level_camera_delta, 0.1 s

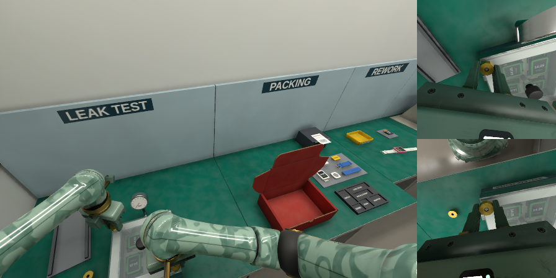R -93 585 161, -1 100 1, -94 0 -33, 26. L -307 583 268, 1 100 0, 98 -1 -20, 26. Base. Camera 678, 0 63 78, 100 0 0

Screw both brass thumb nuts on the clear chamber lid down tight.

R500499500500501500510 L499499500500502500510 B500500500
